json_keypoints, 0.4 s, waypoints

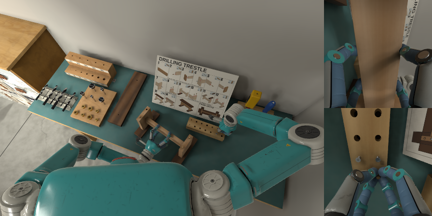R 347 -446 50, -1 0 -100, 34 -94 0, 4, tips 0 -9 124, 10 0 124, 0 9 125, -8 0 124. L 343 -127 88, 79 -62 -2, 44 54 71, 78, tips 0 48 123, 44 0 123, 0 -43 122, -49 0 122. Base. Camera 28 -166 1025, 44 4 -90, -4 -100 -7
{"right": {"points": [348.1, -445.8, 169.9, 343.3, -434.8, 49.9, 351.4, -457.6, 49.9], "thumb": [0.0, -8.8, 124.4], "index": [10.1, 0.0, 123.6], "middle": [0.0, 8.8, 124.6], "ring": [-8.4, 0.0, 124.3]}, "left": {"points": [249.0, -53.3, 91.1, 365.2, -100.6, 123.4, 321.7, -153.7, 53.4], "thumb": [0.0, 48.1, 122.5], "index": [44.2, 0.0, 122.6], "middle": [0.0, -43.3, 122.4], "ring": [-49.2, 0.0, 122.0]}, "base": [0.0, 0.0, 0.000]}

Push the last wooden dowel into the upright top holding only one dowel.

{"right": {"points": [347.9, -445.7, 168.8, 343.6, -436.6, 48.8, 350.4, -455.5, 48.8], "thumb": [0.0, 11.2, 109.4], "index": [-19.4, 0.0, 103.2], "middle": [0.0, -19.0, 102.8], "ring": [18.1, 0.0, 103.5]}, "left": {"points": [248.9, -53.3, 92.2, 361.8, -104.8, 118.9, 325.1, -149.6, 60.1], "thumb": [0.0, 4.0, 107.4], "index": [-15.8, -5.0, 85.6], "middle": [8.0, 14.7, 83.4], "ring": [4.8, -4.0, 96.0]}, "base": [0.0, 0.0, -0.001]}
